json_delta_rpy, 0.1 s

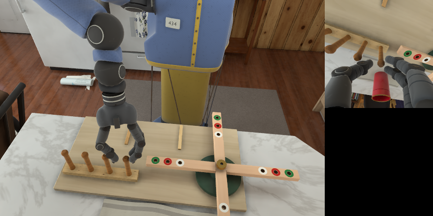R 761 -104 142, 33 12 -94, -35 94 0, 30, tips 0 -27 177, 15 26 178, -15 26 178. Base. Camera 1133 89 764, -68 -13 -72, -19 98 0

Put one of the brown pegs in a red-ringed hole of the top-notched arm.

{"arm": {"position": {"x": 1.0, "y": 0.6, "z": -2.7}, "grip": 0.04, "index": {"index_x": 0.0, "index_y": -2.0, "index_z": 0.0}}}
